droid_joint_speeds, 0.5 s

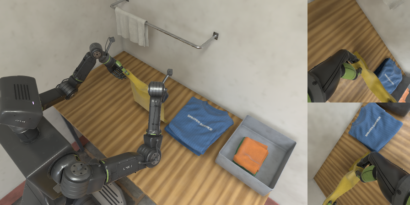R joints 61 16 -25 89 45 -103 121, 608 -87 1106, 28 82 -49, 40 -57 -72, 0, tips 13 43 122, 21 56 125, 4 56 124, -13 52 122, -28 54 109. L joints 60 19 -20 89 46 -105 116, 608 128 1099, 27 -82 -50, -39 -57 73, 0, tips 14 -44 121, 21 -58 125, 4 -58 124, -12 -54 122, -28 -56 110. Torso joints 438. Base. Camera 22 -596 1924, 48 43 -76, 66 -75 0

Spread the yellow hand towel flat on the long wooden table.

[0.00, 0.00, 0.00, 0.01, 0.00, 0.00, 0.00, 1.00, 0.000, 0.000, 0.000, 0.000, 0.000, 0.000, 0.000, 0.000, 0.000, 0.000, 0.000, 0.000, 0.000, 0.000, 0.000, 0.00, 0.00, 0.00, 0.00, 0.00, 0.00, 0.00, 1.00, 0.000, 0.000, 0.000, 0.000, 0.000, 0.000, 0.000, 0.000, 0.000, 0.000, 0.000, 0.000, 0.000, 0.000, 0.000, 0.000, 0.000, 0.000, 0.000]
